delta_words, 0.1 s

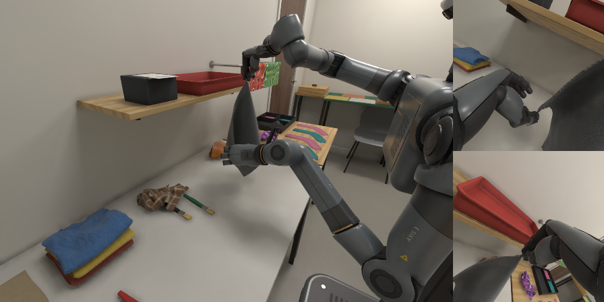R 81 78 810, -12 91 40, -54 -40 74, 0, tips 14 42 123, 24 52 125, 6 48 122, -13 47 121. L 43 330 666, -9 51 86, 99 -1 11, 42, tips 17 -17 123, 26 -76 125, 6 -77 124, -15 -76 121. Base. Camera 1317, 1 43 90, 100 -2 0

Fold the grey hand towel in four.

R right 0t508539477i498472486m500491495r499501500 L right 0t500500500i500500500m500500500r500500501 B500500500
